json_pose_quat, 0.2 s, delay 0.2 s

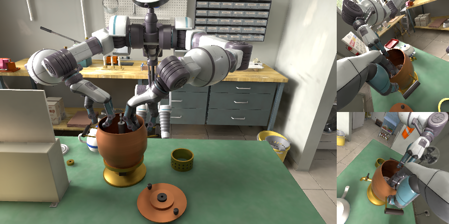R 727 -166 1060, 0 0 -100, 25 97 1, 30, tips 21 33 153, 30 83 155, 6 83 154. L 771 2 1062, -1 0 -100, 26 97 0, 30, tips 22 -33 153, 30 -83 154, 6 -83 155. Base. Camera 1518 78 1482, -90 2 -43, 1 100 2
{"right": {"position": [0.727, -0.166, 1.060], "rotation": [0.002, 0.127, 0.992, 0.002], "gripper": 0.030, "thumb": [0.021, 0.033, 0.153], "index": [0.030, 0.083, 0.155], "middle": [0.006, 0.083, 0.154]}, "left": {"position": [0.771, 0.002, 1.062], "rotation": [0.004, -0.132, -0.991, 0.000], "gripper": 0.030, "thumb": [0.022, -0.033, 0.153], "index": [0.030, -0.083, 0.154], "middle": [0.006, -0.083, 0.155]}, "base": [0.000, 0.000, 0.000]}

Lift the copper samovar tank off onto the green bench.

{"right": {"gripper": 0.020, "thumb": [0.021, 0.037, 0.153], "index": [0.030, 0.076, 0.155], "middle": [0.006, 0.078, 0.154]}, "left": {"gripper": 0.019, "thumb": [0.022, -0.038, 0.153], "index": [0.030, -0.078, 0.154], "middle": [0.006, -0.077, 0.155]}}
